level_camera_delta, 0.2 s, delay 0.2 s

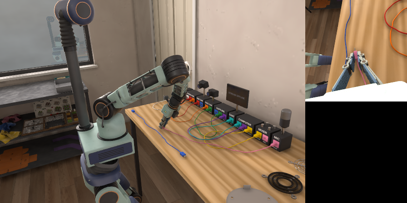R 22 653 1256, -35 86 37, 73 0 68, 12. Base. Camera 685, -2 36 93, 100 6 0

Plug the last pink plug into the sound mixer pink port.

R552459468500527500488 B500500500
